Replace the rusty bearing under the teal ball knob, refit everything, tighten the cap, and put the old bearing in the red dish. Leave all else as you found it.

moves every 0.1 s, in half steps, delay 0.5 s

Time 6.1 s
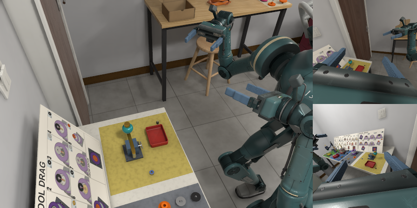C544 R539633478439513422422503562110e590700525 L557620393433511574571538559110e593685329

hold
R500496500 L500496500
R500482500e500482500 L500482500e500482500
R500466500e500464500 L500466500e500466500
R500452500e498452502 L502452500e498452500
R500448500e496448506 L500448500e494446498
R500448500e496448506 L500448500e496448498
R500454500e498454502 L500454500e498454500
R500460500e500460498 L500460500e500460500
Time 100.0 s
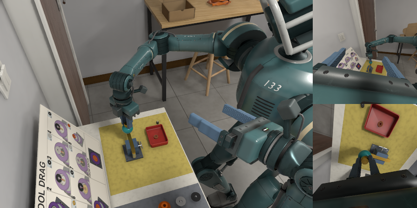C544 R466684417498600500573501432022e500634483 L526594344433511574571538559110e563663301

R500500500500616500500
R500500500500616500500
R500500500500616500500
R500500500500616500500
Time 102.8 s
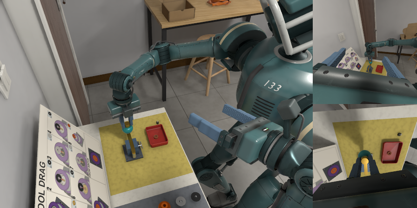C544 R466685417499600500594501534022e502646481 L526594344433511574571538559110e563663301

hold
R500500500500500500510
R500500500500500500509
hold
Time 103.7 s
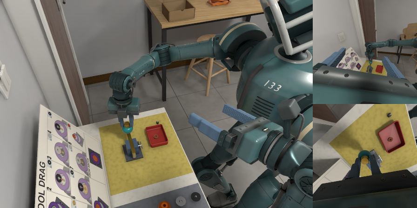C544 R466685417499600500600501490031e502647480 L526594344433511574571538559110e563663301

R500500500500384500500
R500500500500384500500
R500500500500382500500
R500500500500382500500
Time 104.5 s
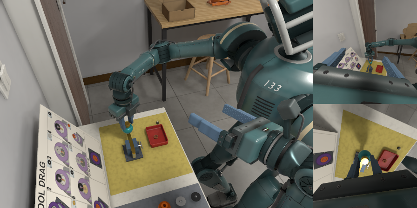C544 R466685417499600500559501581031e501644481 L526594344433511574571538559110e563663301

R500500500500384500500
R500500500500384500500
R500500500500384500500
R500500500500384498500
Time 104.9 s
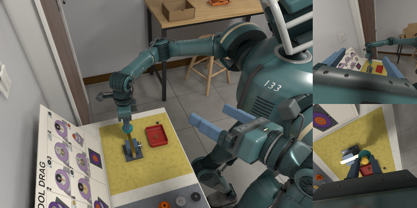C544 R466685417498600500480500598031e501642482 L526594344433511574571538559110e563663301

R500500500500384498500
R500500500500384500500
R500500500500382500500
R500500500500382500500
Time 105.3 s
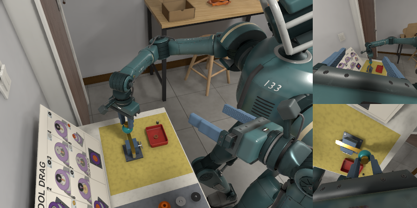C544 R466685417498600500414499551031e501640483 L526594344433511574571538559110e563663301

R500500500500384500500
R500500500500384500500
R500500500500396500500
R500500500500416498500
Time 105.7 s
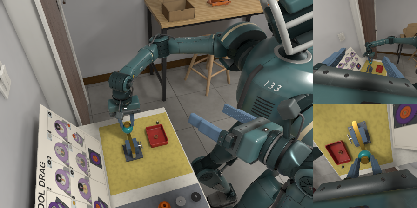C544 R466685417499600500404499472031e500638483 L526594344433511574571538559110e563663301

R500500500500446498500
R500500500500476500500
hold
hold
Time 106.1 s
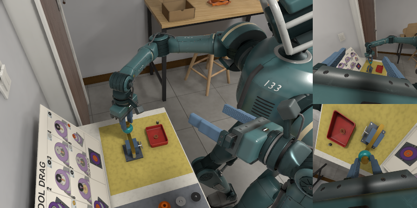C544 R466685417498600500457500410031e500637483 L526594344433511574571538559110e563663301

R500500500500500500469
hold
hold
hold
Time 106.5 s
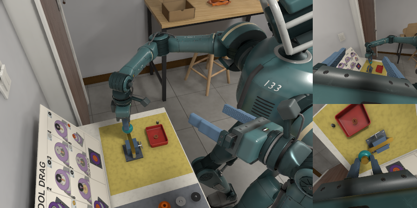C544 R466685417499600500498500400031e500636483 L526594344433511574571538559110e563663301

R500500500500508500500
R500500500500546500500
R500500500500588500500
R500500500500612500500
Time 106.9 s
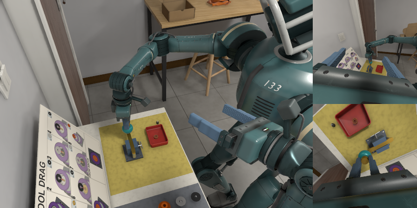C544 R466685417499600500499500400022e500636483 L526594344433511574571538559110e563663301

R500500500500616500500
R500500500500616500500
R500500500500616500500
R500500500500616500500
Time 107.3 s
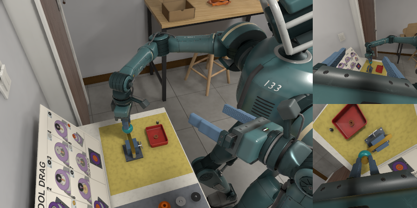C544 R466685417499600500477500403022e500636483 L526594344433511574571538559110e563663301

R500500500500616500500
R500500500500616500500
R500500500500616500500
R500500500500616500500
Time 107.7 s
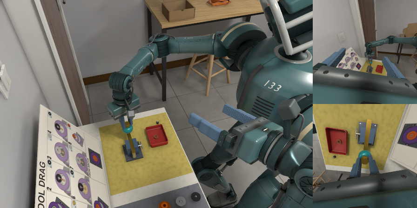C544 R466685417499600500413499451022e500638483 L526594344433511574571538559110e563663301

R500500500500616500500
R500500500500616500500
R500500500502616500500
R500500500500616500500
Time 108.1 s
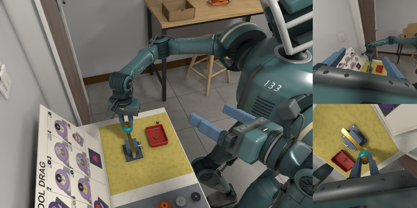C544 R466685417499600500405499531022e501639483 L526594344433511574571538559110e563663301

R500500500500618500500
R500500500500616500500
R500500500500616500500
R500500500500618500500
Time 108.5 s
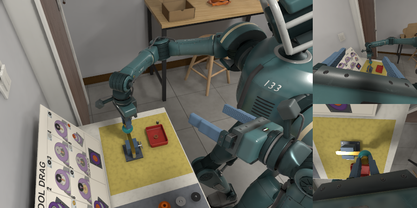C544 R466685417499600500458500591022e501641482 L526594344433511574571538559110e563663301

R500500500500614500500e500504498
R500500500500602500500
R500500500500582500500
R500500500500550500500
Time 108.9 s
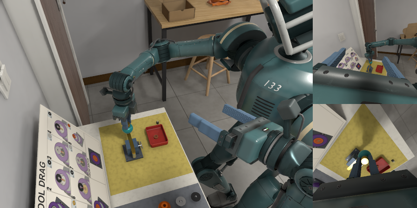C544 R466685417499600500539501592022e501643482 L526594344433511574571538559110e563663301

hold
hold
hold
R500500500500502500510
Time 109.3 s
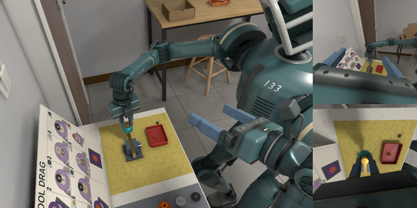C544 R466685417499600500591501541022e501645481 L526594344433511574571538559110e563663301

hold
hold
hold
R500490500
R500470500500496502500
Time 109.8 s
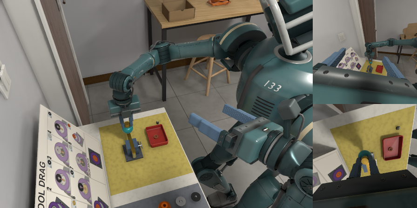C544 R466685417499600500596501527022e501645481 L526594344433511574571538559110e563663301

R504452502498490506507
R510446506495482514500
R520446509495476518519e506470538
R531450513495474520500
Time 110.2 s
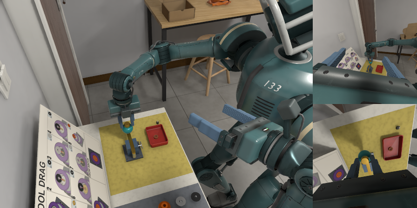C544 R466685417498600500596501527032e501645481 L526594344433511574571538559110e563663301

R537456515495474520522
R543462518495474520500
R545466518497474522500
R545470518499474522500
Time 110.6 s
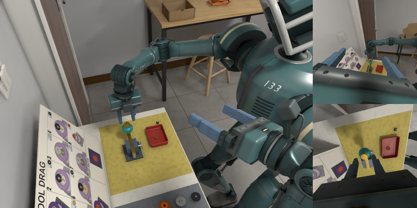C544 R467677417494600498594507533039e501642483 L526594344433511574571538559110e563663301

R539476516501478518500
R529484513500484512500
R518492507500490506500
R508498504500496502500
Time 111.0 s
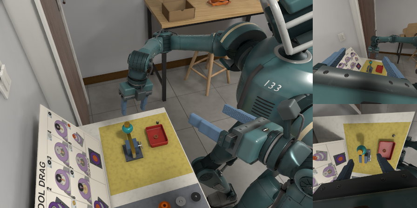C544 R474667420480598492584522549069e504638493 L526594344433511574571538559110e563663301

R502500500
hold
hold
hold
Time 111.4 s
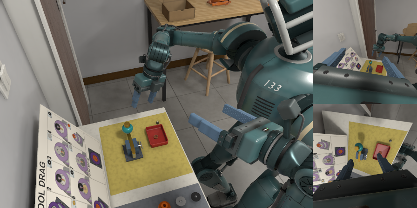C544 R482662424468594488572532562069e507636500 L526594344433511574571538559110e563663301

hold
hold
hold
hold
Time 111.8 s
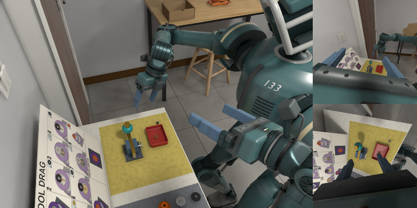C544 R483662424467594487570533563069e508636501 L526594344433511574571538559110e563663301

hold
hold
hold
hold
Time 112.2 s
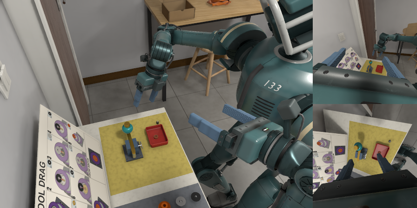C544 R483662424467594487570533563069e508636501 L526594344433511574571538559110e563663301

hold
hold
hold
hold
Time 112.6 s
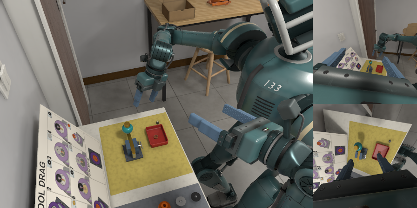C544 R483662424467594487570533563069e508636501 L526594344433511574571538559110e563663301

done
